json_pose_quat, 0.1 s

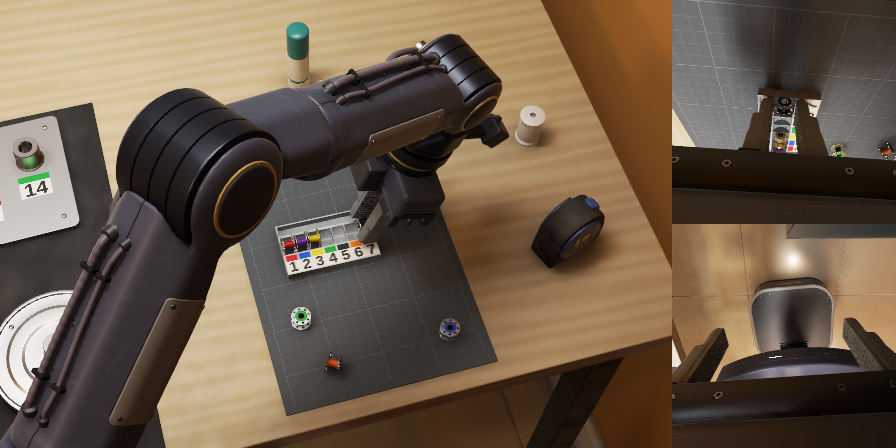R 377 19 215, 0 0 -100, 0 -100 0, 110. L 460 474 27, -32 3 -95, -9 -100 0, 20. Camera 207 -69 1042, 19 47 -86, 94 -35 2
{"right": {"position": [0.377, 0.019, 0.215], "rotation": [0.001, 1.000, 0.000, -0.001], "gripper": 0.110}, "left": {"position": [0.460, 0.474, 0.027], "rotation": [0.007, -0.986, 0.046, 0.163], "gripper": 0.020}}

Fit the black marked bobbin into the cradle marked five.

{"right": {"rotation": [0.000, 1.000, 0.000, -0.001]}, "left": {"position": [0.460, 0.475, 0.030], "gripper": 0.017}}
